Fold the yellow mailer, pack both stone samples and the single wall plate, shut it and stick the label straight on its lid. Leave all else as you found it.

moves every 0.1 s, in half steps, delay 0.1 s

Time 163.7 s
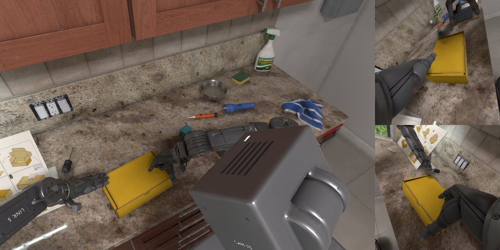C547 R487681363486596476412499548059t512489603i513585605m505537562r491534558l483532551e587647383 L434687343515598491469496405023t546412562i522382585m504371586r486381585l467399574e415604263

R504496501506498501500t500504501i500496500r500500497l500501499
R514490508524492500500t500509501i500491500r500500498 Li500498497
R528484517551484499500t500513501i500490500 Li500498497
R542476527579478498500t500513500
R551474535599474498500t500512500i500492499 Li500499498
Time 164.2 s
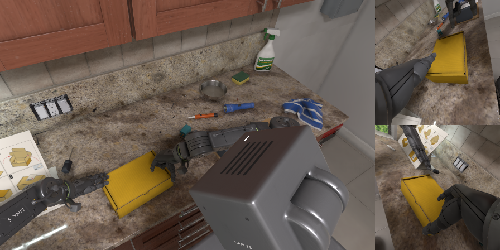C547 R488680365487598486411495545046t512498604i513576606m505537562r492533556l482533550e588646383 L434687343516598491469496405024t546412562i522380583m504371586r486381585l467398574e415604263

R554474541613474498500t500512500i500489500
R555478543620478498500t500512500i500489500
R555484545624482498500t500510500i500488500e542510486
R555490547624486498500t500509500i500489500e545516482
R564494547624488490500t500509500i500494500
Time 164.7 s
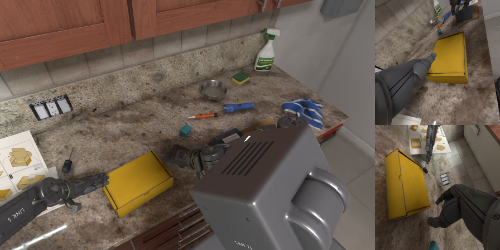C547 R498676375486584552405473518020t512516604i513561606m505537562r492533556l482533550e595645382 L434687343516598491469496405023t546412562i522381584m504371586r486381585l467398574e415604263

R578498549620490478500t500501500e567520467
R600504549614494459500t501505499i501492498r500500499l500500499e587522454
R622510545607500440500t500502500i500498500l500499500e604512444
R645520535600506425500t500504499i500496499l500499500e609492441
R660528522592506416500t500499500i499502500l500500501
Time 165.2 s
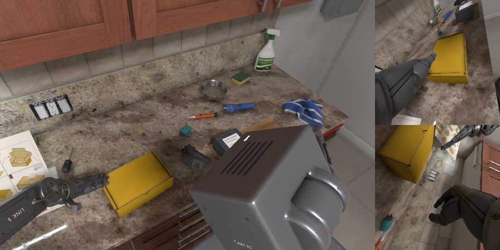C547 R516674387491520597401491493007t513524604i513552605m505537562r492533555l482532550e613648373 L434687343516598491469496405023t546412562i522381584m504371586r486381585l467398574e415604263

R670536508580504406500t500501500i500499500
R673540499567498398500t501507498i501493498m500500499r500501499l500501499
R668544494545492390500t501514496i502487495m500500497r500500497l501500498
R657546492527488383500t499499501i499504501m500500501r500500501l501500500
R645548492515482379500t499494502l500500501
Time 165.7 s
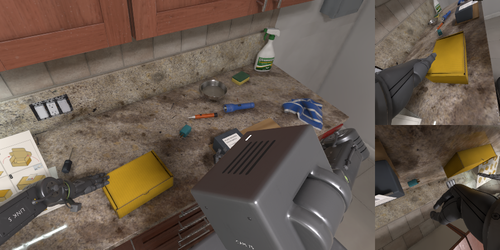C547 R548680389487478597416555501000t513533602i514543602m505537560r492534553l482533549e633633360 L435687343515598491469496405023t546412562i522381584m504371586r486381585l467398574e415604263

R631550494506474379500m500500502r500500502
R617552497503466382500
R604550499500460390500i500501500
R582542501500464411500
R557530502500472433500
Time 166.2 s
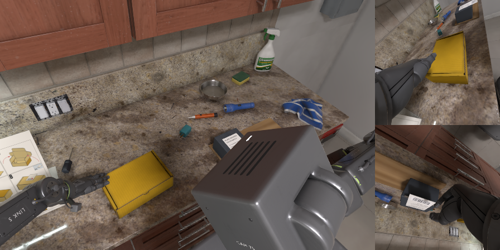C547 R569690388460492591473596496007t512525604i513553605m505537563r492534555l482533550e641617350 L435687343515598491469496405023t546412562i522381584m504371586r486381585l467398574e415604263

R533516502499482460500
R516508499
hold
hold
hold
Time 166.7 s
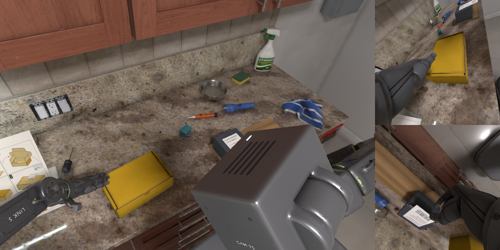C547 R576694389448507585503600494007t512525604i513553605m505537563r492534555l482533550e642611348 L435687343515598491469496405023t546412562i522381584m504371586r486381585l467398574e415604263

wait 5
R488504512502502500500
R479508528
R474508537
R475506539500502500500
R478502535
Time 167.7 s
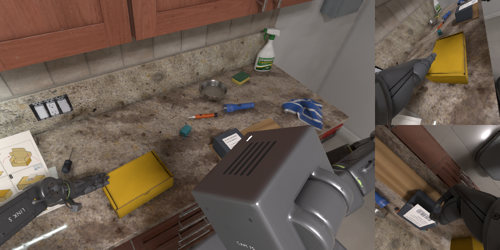C547 R573695392449506586503600495007t512525604i513553605m505537563r492534555l482533550e641614350 L435687343515598491469496405023t546412562i522381584m504371586r486381585l467398574e415604263

R481500530
R484498525
R489496518
R492490512
R497484505
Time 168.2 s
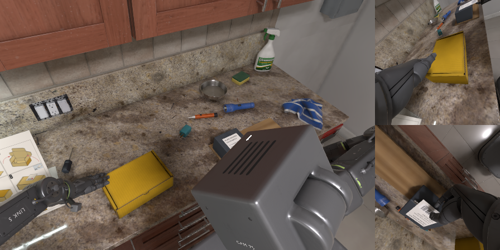C547 R570696398449507586503600494007t512525604i513553605m505537563r492534555l482533550e640617352 L435687343515598491469496405023t546412562i522381584m504371586r486381585l467398574e415604263

R500480500
R501480496
hold
hold
hold
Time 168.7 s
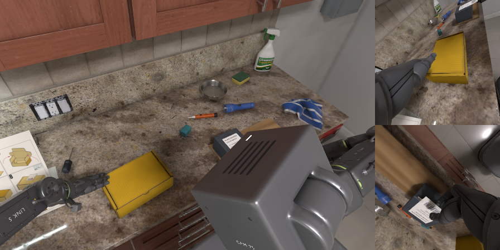C547 R569693398449507586503600494007t512525604i513553605m505537563r492534555l482533550e641615351 L435687343515598491469496405023t546412562i522381584m504371586r486381585l467398574e415604263

Rt500503500i500498500
Rt500505500i500495500
hold
Rt500504500i501495500
Rt500504500i501495500
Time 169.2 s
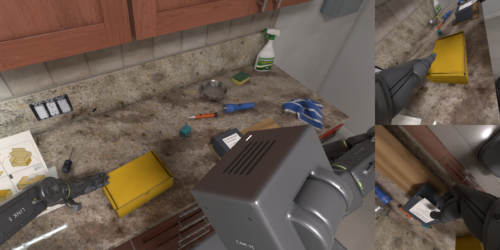C547 R569692399449507586503600494001t513529604i513549605m505537563r492534555l482533550e641615351 L435687343515598491469496405023t546412562i522381584m504371586r486381585l467398574e415604263

Rt500504500i501495500
Rt500504500i500495499
hold
Rt501505498i501494498m500500499
Rt501511496i502488496m500500497r500500498l500500498
